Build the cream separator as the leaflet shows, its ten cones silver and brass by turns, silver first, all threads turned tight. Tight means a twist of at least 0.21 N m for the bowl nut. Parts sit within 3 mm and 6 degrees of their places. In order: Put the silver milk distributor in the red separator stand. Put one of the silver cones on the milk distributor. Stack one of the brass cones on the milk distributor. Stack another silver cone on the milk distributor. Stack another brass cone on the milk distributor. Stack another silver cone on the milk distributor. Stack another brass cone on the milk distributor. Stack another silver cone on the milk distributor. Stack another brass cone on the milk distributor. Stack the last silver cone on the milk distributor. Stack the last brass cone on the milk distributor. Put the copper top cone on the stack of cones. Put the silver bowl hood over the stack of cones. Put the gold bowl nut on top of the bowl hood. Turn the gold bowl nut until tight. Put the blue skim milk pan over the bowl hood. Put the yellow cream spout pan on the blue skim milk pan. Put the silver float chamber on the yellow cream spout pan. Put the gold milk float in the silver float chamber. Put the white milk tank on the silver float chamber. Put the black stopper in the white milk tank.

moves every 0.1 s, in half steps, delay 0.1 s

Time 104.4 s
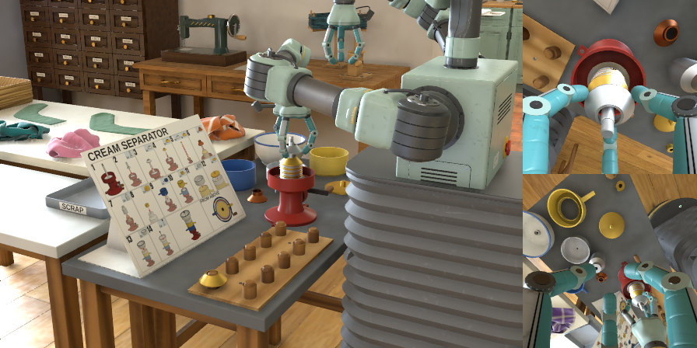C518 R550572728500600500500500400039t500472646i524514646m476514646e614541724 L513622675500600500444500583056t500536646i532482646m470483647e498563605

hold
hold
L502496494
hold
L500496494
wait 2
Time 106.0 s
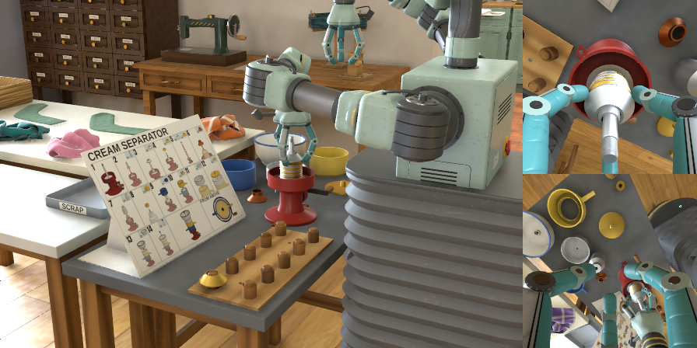C518 R550572728500600500500500400039t500472646i524514646m476514646e614541724 L513628674500600500444500583056t500536646i532482646m470483647e498567605

hold
L501498496
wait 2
Lt500499500i499501500m501501500
Lt500501500i499500500m501500500
Lt500502500i501499500m499499500
Lt500503500i503498500m497499500
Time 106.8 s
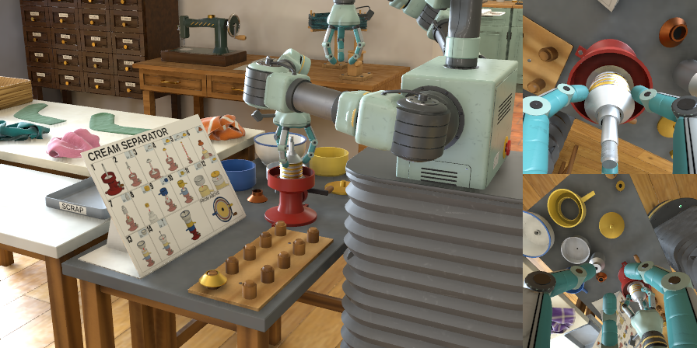C518 R550572728500600500500500400039t500472646i524514646m476514646e614541724 L513628674500600500444500583057t500537646i532482647m470483647e497567605

Lt500504500i504498500m496498500
Lm495497500
Li502499500
Lm497498500
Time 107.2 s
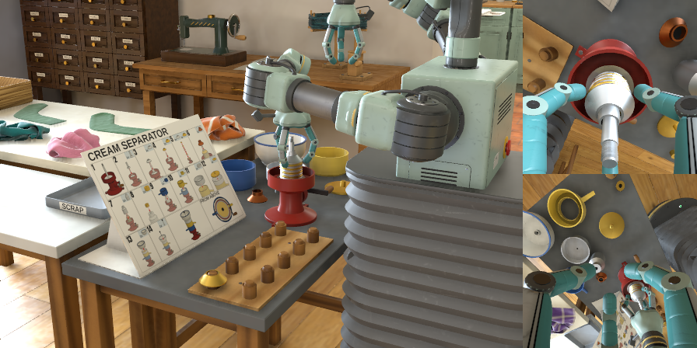C518 R550572728500600500500500400039t500472646i524514646m476514646e614541724 L513628674500600500444500583065t500541646i535480647m466480647e497567605

Lt500501500
hold
L501486496
L501470496
L503446497
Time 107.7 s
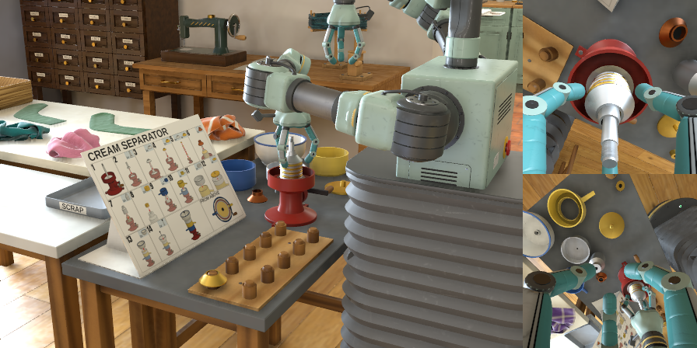C518 R550572728500600500500500400039t500472646i524514646m476514646e614541724 L513627674500600500444500583067t500542646i536480647m464479647e498566605

L502426499
L501416496
L500424494
L496444482
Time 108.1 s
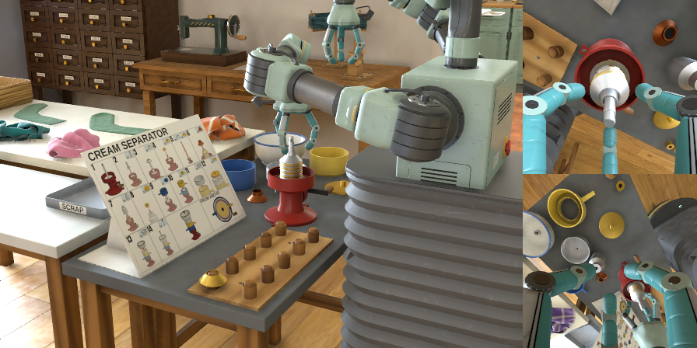C518 R550572728500600500500500400039t500472646i524514646m476514646e614541724 L513616674500600500444500583067t500542646i536480647m464479647e499557604

L488466466
L477486440
L467502415
L460516396e433520412
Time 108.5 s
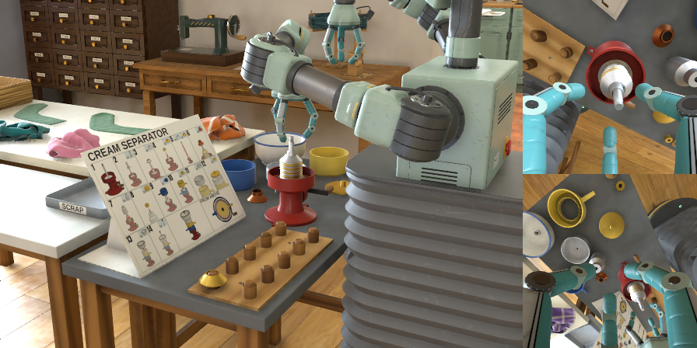C518 R550572728500600500500500400039t500472646i524514646m476514646e614541724 L511610668499600500444500583067t500542646i536480647m464479647e493554597

L454524386
L453532382
L453534380
L453538380
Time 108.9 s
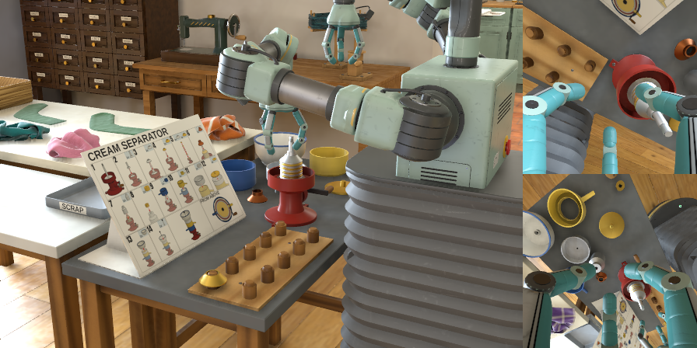C518 R550572728500600500500500400039t500472646i524514646m476514646e614541724 L502615649500600500444499583067t500542646i536480647m464479647e481558578

L453538382
L453542382
L453544382
L453546382
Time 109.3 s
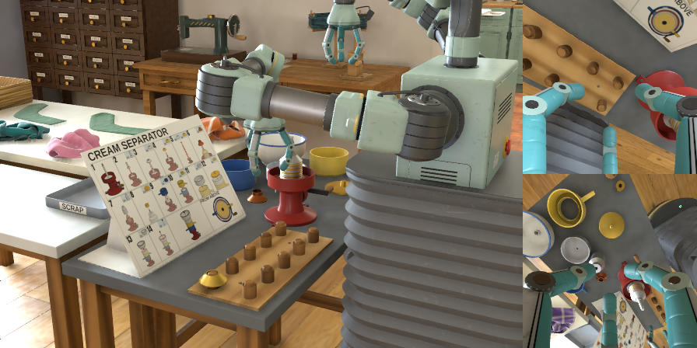C518 R550572728500600500500500400039t500472646i524514646m476514646e614541724 L494622629500600500444499583067t500542646i536480647m464479647e475563558

L453546382
L454548384
L454550384
L454554386
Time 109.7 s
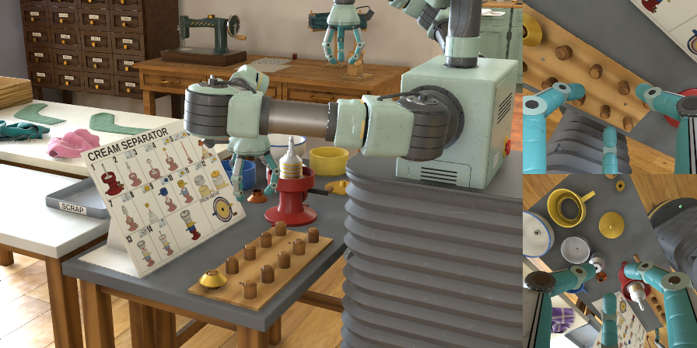C518 R550572728500600500500500400039t500472646i524514646m476514646e614541724 L485631609500600500444500583067t500542646i536480647m464479647e473568537

L456556387
L455558389
L457562391
L458566395
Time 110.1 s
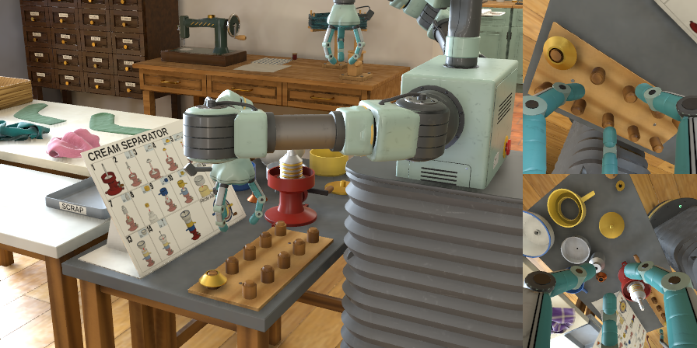C518 R550572728500600500500500400039t500472646i524514646m476514646e614541724 L476641590500600500444500583067t500542646i536480647m464479647e476574518

L462570403
L468570419
L478568442
L488562466
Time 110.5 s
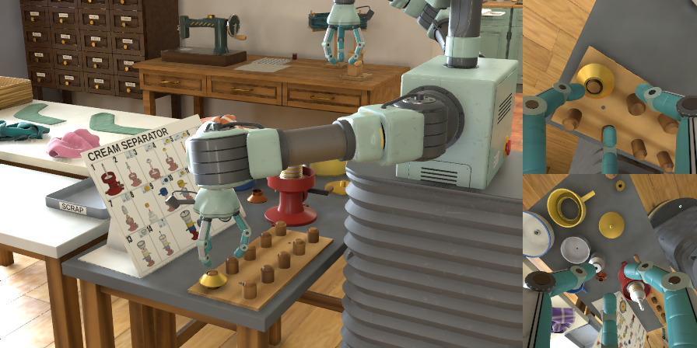C518 R550572727500600500500500400039t500472646i524514646m476514646e614541724 L470653574500600500444500583067t500542646i536480647m464479647e481579506

L496550484
L500534494
hold
hold
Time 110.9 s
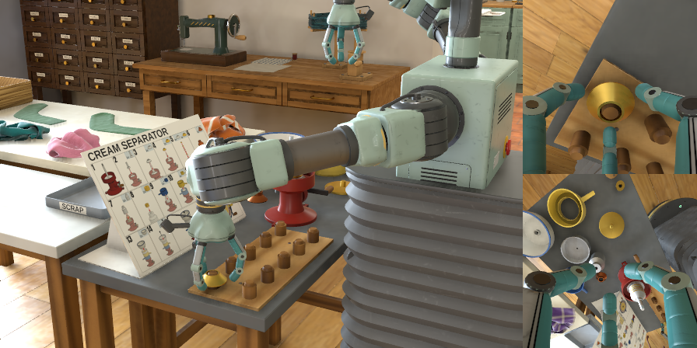C518 R550572728500600500500500400039t500472646i524514646m476514646e614541724 L468662572500600500444500583067t500542646i536480647m464479647e481583505

hold
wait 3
L501498502
hold
hold
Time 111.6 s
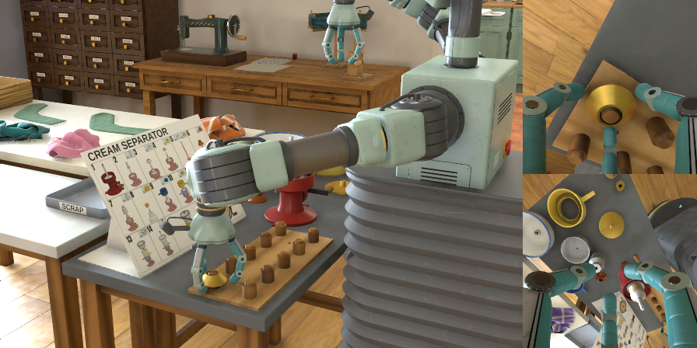C518 R550572727500600500500500400039t500472646i524514646m476514646e614541724 L468662572500600500444500583067t500542646i536480647m464479647e481583505

hold
Lt500496500i496502500m504502500
Lt500490500m504503500
L501500498t500495500i496502500m504503500
Lt500495500i496502500m504503500
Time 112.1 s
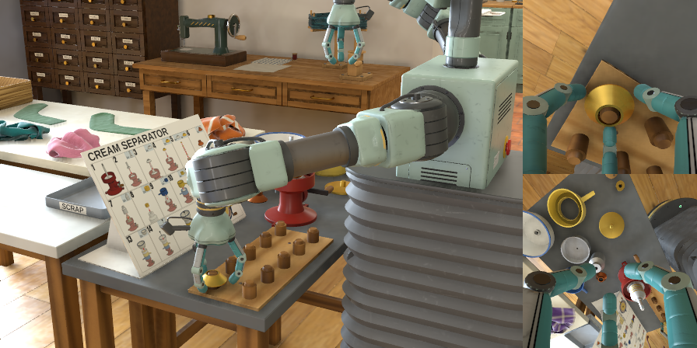C518 R550572727500600500500500400039t500472646i524514646m476514646e614541724 L468662572500600500444500583059t500536646i533481647m467481647e481583505

Lt500497500i496503500m505502500
Li499501500m501500500
Lt500498499i497502499m503501499
Li497501499m503502499
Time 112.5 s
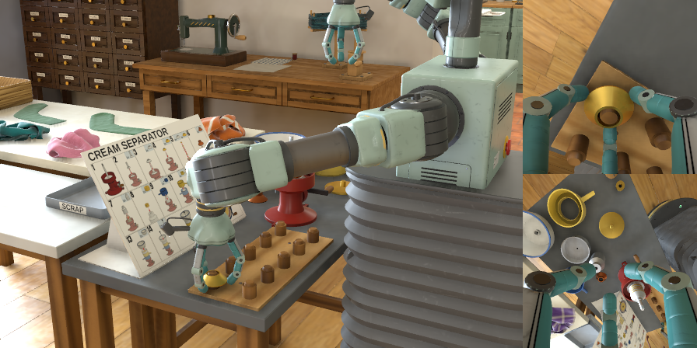C518 R550572727500600500500500400039t500472646i524514646m476514646e614541724 L468662572500600500444500583055t500534646i532482647m468482647e481583505

hold
Lt500499500
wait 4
L502494501
L502482501
L502466501
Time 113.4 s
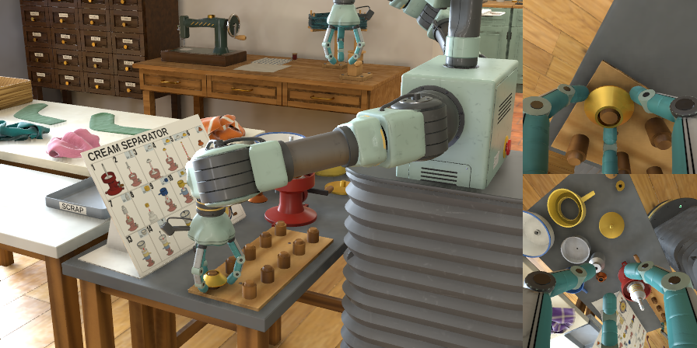C518 R550572727500600500500500400039t500472646i524514646m476514646e614541724 L468662572500600500444500583056t500535647i531482646m468482647e481583505

L504452507
L510446517
L518440540
L529436564
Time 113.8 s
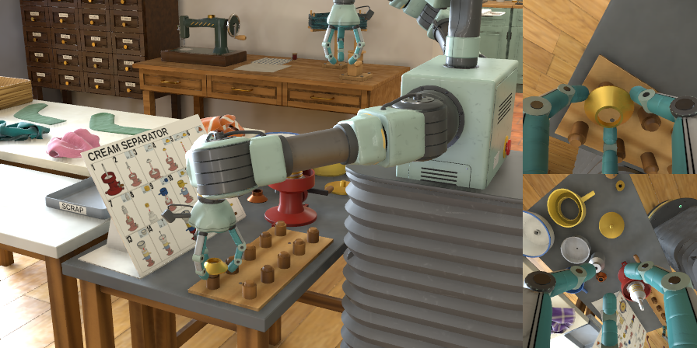C518 R550572727500600500500500400039t500472646i524514646m476514646e614541724 L470653575500600500444500583056t500535647i531482646m468482647e480579506

L537432585
L544430599
L546432606
L548434608
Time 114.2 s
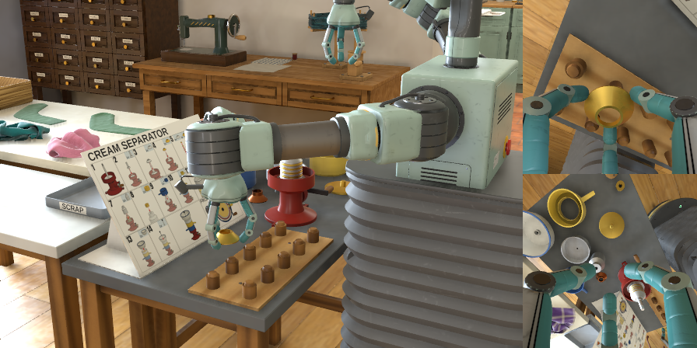C518 R550572728500600500500500400039t500472646i524514646m476514646e614541724 L477642591500600500444500583056t500535647i531482646m468482647e475574521

L548436608
L548438608
L548440608
L547442610
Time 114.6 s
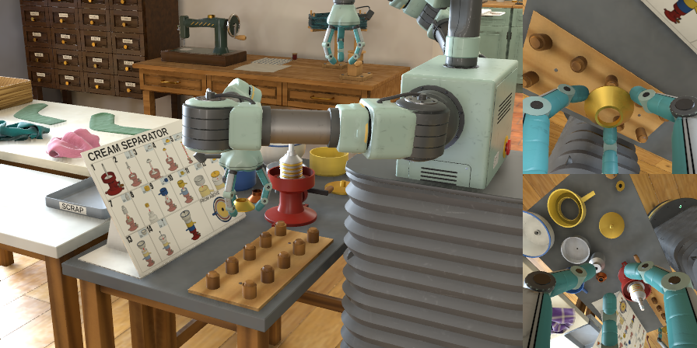C518 R550572728500600500500500400039t500472646i524514646m476514646e614541724 L485632610500600500444500583056t500535647i531482646m468482647e473569540

L549442610
L549444610
L549444610
L549446610
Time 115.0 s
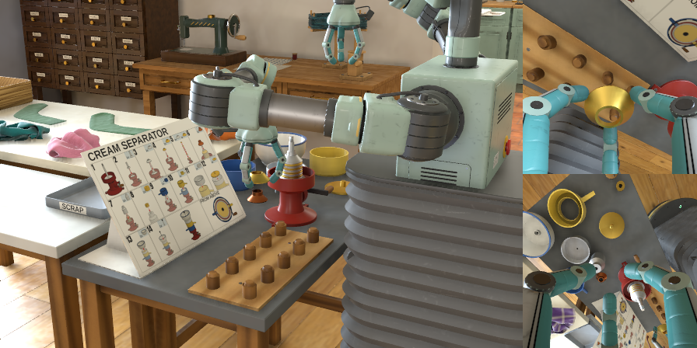C518 R550572728500600500500500400039t500472646i524514646m476514646e614541724 L493622629500600500444500583056t500535647i531482646m468482647e475563561

L549448610
L551448611m502502499
L551450613
L551452613
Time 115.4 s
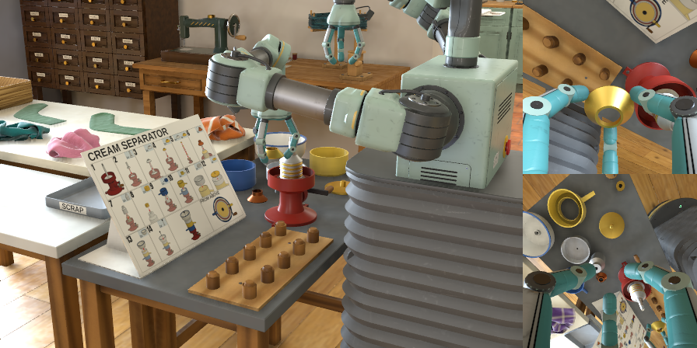C518 R550572728500600500500500400039t500472646i524514646m476514646e614541724 L502614649500600500444500583056t500535647i531482646m468483646e483557581

L549458610
L547464604
L540476589
L533488571
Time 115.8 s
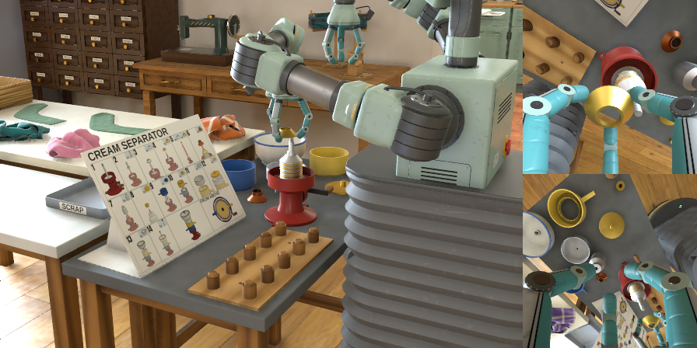C518 R550572728500600500500500400039t500472646i524514646m476514646e614541724 L510608668500600499444501583056t500535647i531482646m468483646e495552599

L521508545
L510528523
L504552507
L502566501
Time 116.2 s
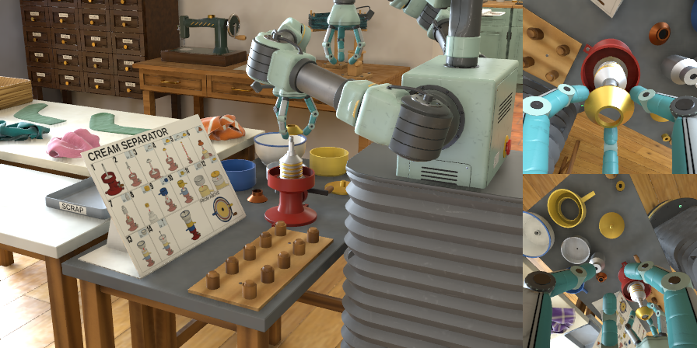C518 R550572728500600500500500400039t500472646i524514646m476514646e614541724 L513612674500600500444500583056t500535647i531482646m468483646e500555605

L502564499
L501550496e495546505
L501528496
hold
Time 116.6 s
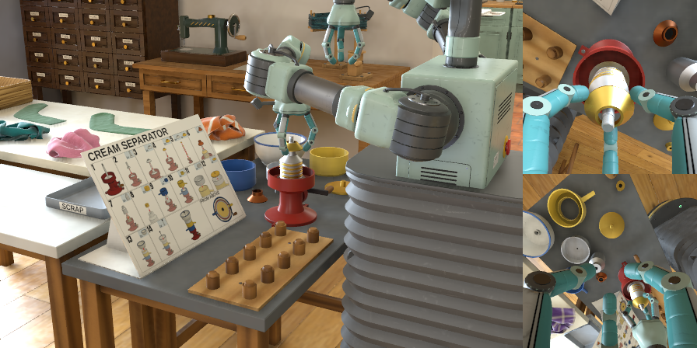C518 R550572728500600500500500400039t500472646i524514646m476514646e614541724 L513622674500600500444500583056t500535647i531482646m468483646e498562605

hold
hold
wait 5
L502508494
L502518494
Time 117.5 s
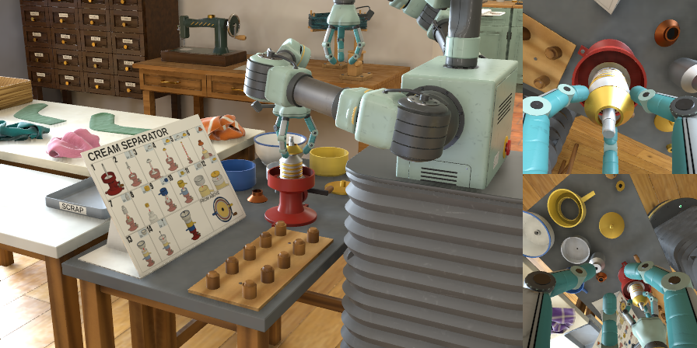C518 R550572728500600500500500400039t500472646i524514646m476514646e614541724 L513622674500600500444500583056t500535647i531482646m468483646e498563605

L502526494
L501522496
L501514496
hold
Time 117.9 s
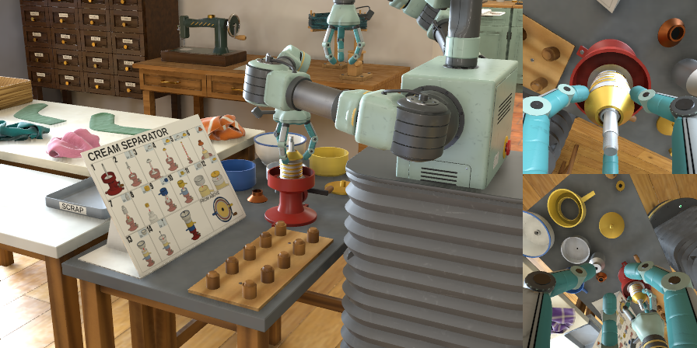C518 R550572728500600500500500400039t500472646i524514646m476514646e614541724 L513627674500600500444500583056t500535647i531482646m468483646e497566605

Lt500498499i498502499m503500500
hold
hold
R491510494t500497500i503502500m497502500 Li499501500m502501500
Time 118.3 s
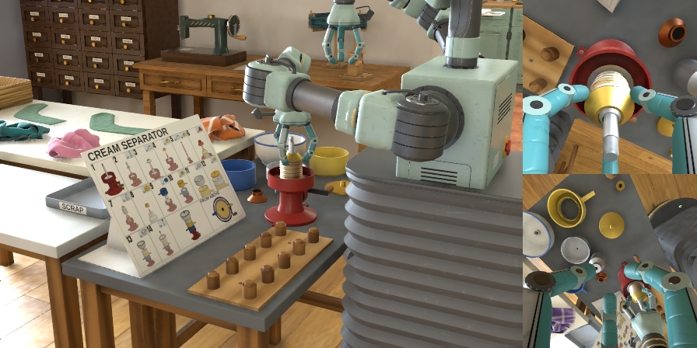C518 R550572728500600500500500400039t500472646i524514646m476514646e614541724 L513627674500600500444500583055t500535646i532483646m469482647e497566605

R480526489 L501496498t500499500i499500500m500501500
R463550482 Lt500501500i500499500m499500500
R450568478500502500500m499501500 L501494498t500503500i502498500m497499500
R439586473 L501480496t500504500i503498500m497498500
